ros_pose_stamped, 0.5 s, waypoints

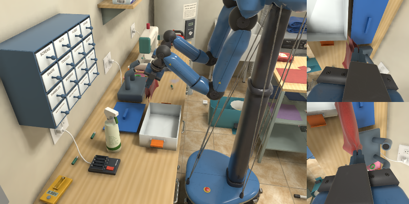R 498 -32 222, 39 12 -91, 92 -1 39, 3. L 500 155 222, 38 -13 -92, 92 -1 39, 2. Base. Camera 264 1295 884, 15 -82 -55, -98 -18 0
right_pose: {position: {x: 0.4980, y: -0.0318, z: 0.2221}, orientation: {x: 0.685, y: 0.698, z: 0.182, w: 0.097}}
right_gripper: {position: 0.0030}
left_pose: {position: {x: 0.4996, y: 0.1551, z: 0.2221}, orientation: {x: 0.703, y: 0.681, z: 0.095, w: 0.183}}
left_gripper: {position: 0.0021}
base: {forward: 0.0000, left: 0.0000, turn_left: 0.000}

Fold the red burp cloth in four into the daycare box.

right_pose: {position: {x: 0.4977, y: -0.0336, z: 0.2222}, orientation: {x: 0.685, y: 0.699, z: 0.183, w: 0.096}}
right_gripper: {position: 0.0000}
left_pose: {position: {x: 0.4994, y: 0.1534, z: 0.2225}, orientation: {x: 0.703, y: 0.681, z: 0.096, w: 0.182}}
left_gripper: {position: 0.0010}
base: {forward: 0.0006, left: 0.0369, turn_left: -0.001}
